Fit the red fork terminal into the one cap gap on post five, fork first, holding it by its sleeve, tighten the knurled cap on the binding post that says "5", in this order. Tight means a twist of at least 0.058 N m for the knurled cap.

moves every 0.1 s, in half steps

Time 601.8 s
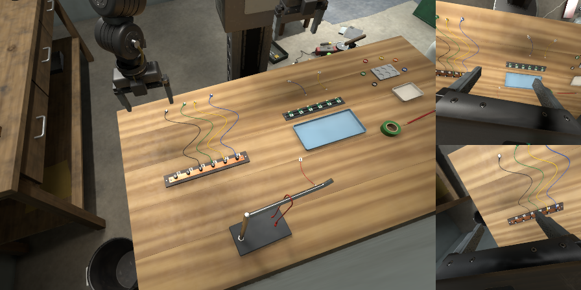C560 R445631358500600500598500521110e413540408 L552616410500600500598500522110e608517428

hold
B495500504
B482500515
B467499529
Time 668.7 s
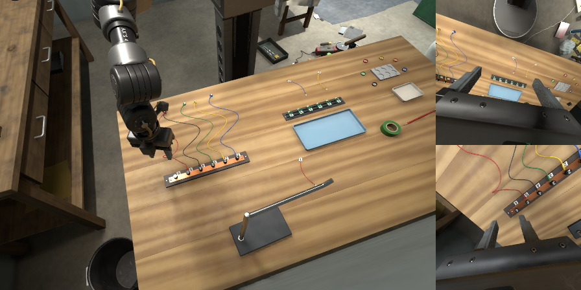C560 R449660332501600499599499486045e434577390 L556616443500600500592500539110e608517470

hold
hold
hold
hold
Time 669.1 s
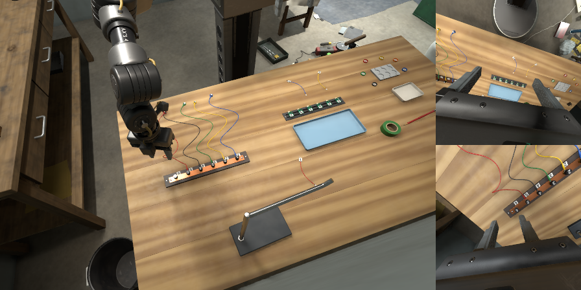C560 R449660332501600499599499486045e434577390 L556616443500600500592500539110e608517470

done
